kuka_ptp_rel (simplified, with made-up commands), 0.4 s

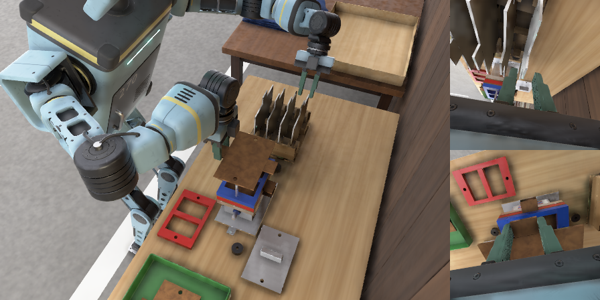R joints 125 35 -97 113 -81 87 -102, 434 -126 228, 0 -1 -100, 2 100 -1, 39. L joints 92 42 -60 80 99 -85 -57, 577 209 199, 0 -53 -84, 100 -1 0, 24. Torso joints 440. Base. Camera 714 -720 1005, -27 59 -77, 92 39 -2

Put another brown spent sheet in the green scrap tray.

R: PTP_REL {A1 1.33, A2 15.61, A3 -0.15, A4 6.35, A5 0.20, A6 2.30, A7 -8.46}
R: GRIP(30.6)
L: PTP_REL {A1 -0.18, A2 0.06, A3 0.00, A4 -0.14, A5 0.05, A6 0.06, A7 -0.24}
